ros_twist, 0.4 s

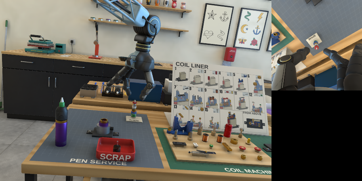R 935 57 121, -3 5 -100, -58 81 6, 44, tips 0 -35 176, 30 122 159, 0 33 178, -30 124 157. Base. Camera 579 -751 334, 39 89 -22, 92 -38 11

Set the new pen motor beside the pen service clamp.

twist: {linear: {x: 0.005, y: 0.010, z: 0.002}, angular: {x: 0.00, y: 0.00, z: 0.00}}
gripper: {position: 0.044}
thumb: {thumb_x: 0.000, thumb_y: 0.000, thumb_z: 0.000}
index: {index_x: 0.000, index_y: 0.000, index_z: 0.000}
middle: {middle_x: 0.000, middle_y: 0.000, middle_z: 0.000}
ring: {ring_x: 0.000, ring_y: 0.000, ring_z: 0.000}
cmd_vel: {linear: {x: 0.000, y: 0.000}, angular: {z: 0.000}}
